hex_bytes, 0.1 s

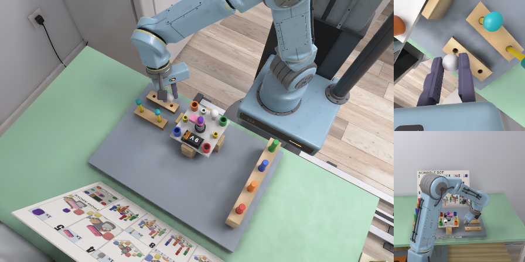R -85 753 445, 12 94 -31, -93 0 -37, 22. Camera 852, 1 91 41, 100 -1 0

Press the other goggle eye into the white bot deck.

8AE794779800800800FFF
